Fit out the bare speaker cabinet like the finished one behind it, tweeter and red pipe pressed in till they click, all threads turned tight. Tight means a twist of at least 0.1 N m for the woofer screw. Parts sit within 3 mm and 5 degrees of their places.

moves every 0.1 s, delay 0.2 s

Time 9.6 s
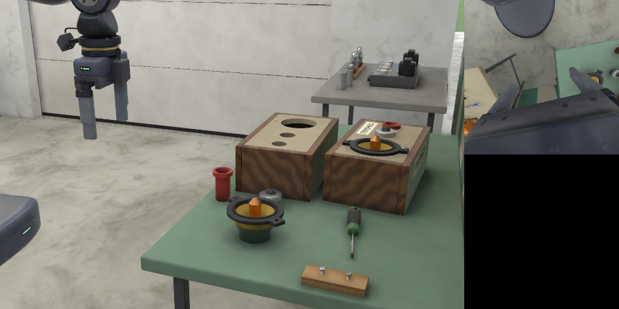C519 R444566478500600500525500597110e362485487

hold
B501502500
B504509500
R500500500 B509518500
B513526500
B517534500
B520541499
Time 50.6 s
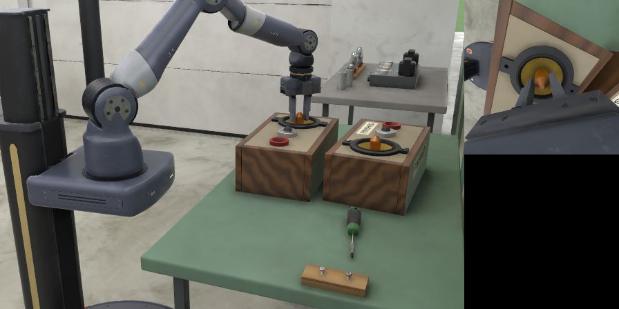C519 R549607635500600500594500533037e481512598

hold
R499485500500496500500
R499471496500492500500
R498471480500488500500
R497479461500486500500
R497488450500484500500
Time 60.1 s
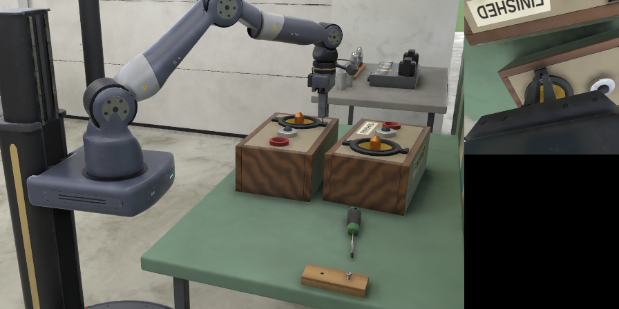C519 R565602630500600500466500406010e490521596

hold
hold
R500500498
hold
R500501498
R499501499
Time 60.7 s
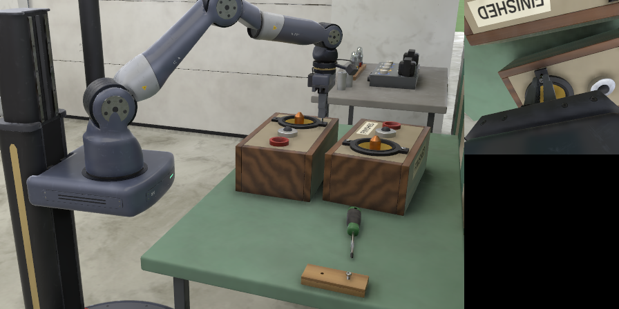C519 R565603629500600500466500406010e490521596

R499503499
R499504500
R499505500
R498505499
R499504499
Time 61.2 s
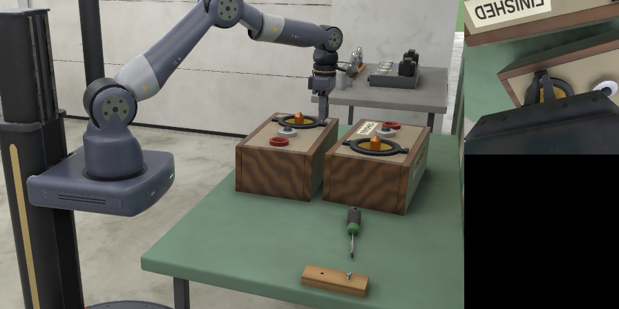C519 R565605629500600500465500406010e491521596

R499498499500500500500
hold
hold
hold
hold
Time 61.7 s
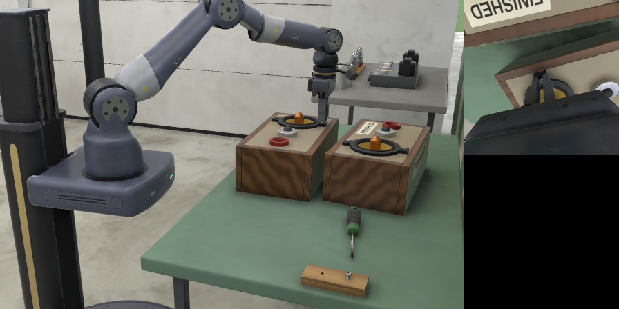C519 R565606629500600499465499406010e491522596

hold
R499499500500506500500
R499500500500514500500
R499500500500530500500
R499500500501545500500
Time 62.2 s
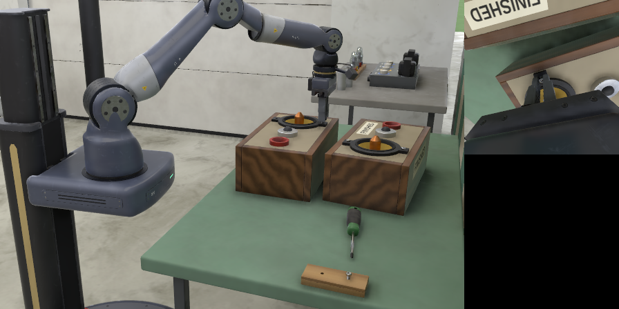C519 R565605629500600499459500409010e491522596

R499499500501550500500
R500499500500552500500
R500499500500553500500
R500499500500553500500
R500499500500552499500
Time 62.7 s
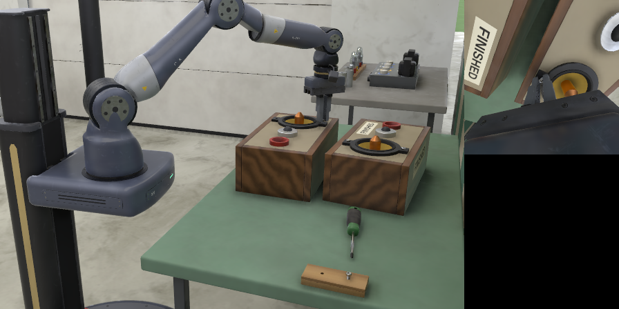C519 R565606629500600500404500472010e491522596

R500499501500552499500
R500498501501553499500
R500498500501553499500
R500498500500552499500
R500499500500552500500
